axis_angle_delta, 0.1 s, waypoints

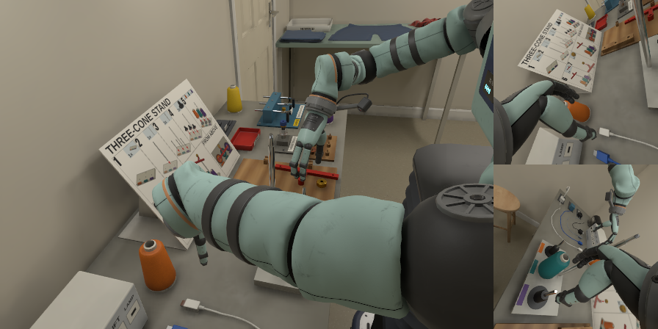R 393 40 184, 1 1 -100, 40 92 1, 61, tips 13 3 105, 20 76 105, 5 76 105. L 555 285 164, -1 0 -100, -73 69 0, 61, tips 13 -2 105, 20 -76 106, 5 -77 106. Base. Camera 325 627 587, 28 -78 -55, -95 -29 -7

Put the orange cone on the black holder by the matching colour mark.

right position: 0.8 -9.3 -0.5; rotation: -0.25 0.27 -0.93 2.1; gripper: 6.2; thumb: 0.0 0.0 0.0; index: 0.0 0.0 0.0; middle: 0.0 0.0 0.0
left position: 9.3 -1.6 -1.6; rotation: 0.26 -0.85 0.47 0.9; gripper: 6.2; thumb: 0.0 0.0 0.0; index: 0.0 0.1 0.0; middle: 0.0 0.0 0.0
base: 0.1 0.0 0.0
